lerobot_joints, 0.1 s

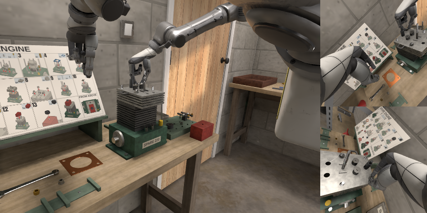R joints 100 52 -105 104 83 -28 29, 697 -71 255, 1 -1 -100, 64 77 0, 1, tips 17 38 133, 17 63 135, 7 48 70, -11 44 62. L joints 105 79 -106 133 60 -50 74, 595 215 332, 0 -1 -100, -96 26 0, 11, tips 15 -31 134, 17 -70 135, 7 -47 80, -11 -43 71. Torso joints 690. Base. Camera 43 511 422, 64 -71 -29, -73 -68 6
{"right_j1.pos": 99.7, "right_j2.pos": 52.1, "right_j3.pos": -105.3, "right_j4.pos": 103.7, "right_j5.pos": 83.4, "right_j6.pos": -28.4, "right_j7.pos": 28.6, "right_grip.pos": 1, "right_thumb_x.pos": 16.5, "right_thumb_y.pos": 37.9, "right_thumb_z.pos": 133.3, "right_index_x.pos": 17.2, "right_index_y.pos": 62.9, "right_index_z.pos": 135.2, "right_middle_x.pos": 6.8, "right_middle_y.pos": 47.8, "right_middle_z.pos": 70.2, "right_ring_x.pos": -10.7, "right_ring_y.pos": 44.5, "right_ring_z.pos": 61.8, "left_j1.pos": 104.9, "left_j2.pos": 79.2, "left_j3.pos": -106.0, "left_j4.pos": 132.9, "left_j5.pos": 60.3, "left_j6.pos": -49.6, "left_j7.pos": 74.2, "left_grip.pos": 10, "left_thumb_x.pos": 15.4, "left_thumb_y.pos": -31.5, "left_thumb_z.pos": 134.3, "left_index_x.pos": 16.8, "left_index_y.pos": -69.5, "left_index_z.pos": 134.9, "left_middle_x.pos": 6.7, "left_middle_y.pos": -47.0, "left_middle_z.pos": 79.8, "left_ring_x.pos": -10.8, "left_ring_y.pos": -43.3, "left_ring_z.pos": 71.2, "t1.pos": 690.5, "forward.pos": 0.0, "left.pos": 0.0, "turn_left.pos": 0.0}

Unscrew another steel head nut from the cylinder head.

{"right_j1.pos": 96.3, "right_j2.pos": 52.0, "right_j3.pos": -98.3, "right_j4.pos": 99.7, "right_j5.pos": 99.3, "right_j6.pos": -32.0, "right_j7.pos": 3.9, "right_grip.pos": 0, "right_thumb_x.pos": 16.5, "right_thumb_y.pos": 40.3, "right_thumb_z.pos": 132.9, "right_index_x.pos": 17.7, "right_index_y.pos": 58.8, "right_index_z.pos": 134.2, "right_middle_x.pos": 6.9, "right_middle_y.pos": 47.8, "right_middle_z.pos": 70.2, "right_ring_x.pos": -10.7, "right_ring_y.pos": 44.9, "right_ring_z.pos": 61.2, "left_j1.pos": 104.9, "left_j2.pos": 79.1, "left_j3.pos": -106.0, "left_j4.pos": 132.8, "left_j5.pos": 60.4, "left_j6.pos": -49.6, "left_j7.pos": 74.2, "left_grip.pos": 10, "left_thumb_x.pos": 15.0, "left_thumb_y.pos": -31.4, "left_thumb_z.pos": 134.3, "left_index_x.pos": 16.6, "left_index_y.pos": -69.1, "left_index_z.pos": 134.8, "left_middle_x.pos": 6.7, "left_middle_y.pos": -46.9, "left_middle_z.pos": 80.1, "left_ring_x.pos": -10.8, "left_ring_y.pos": -43.3, "left_ring_z.pos": 71.3, "t1.pos": 690.5, "forward.pos": -0.1, "left.pos": -0.1, "turn_left.pos": 0.0}
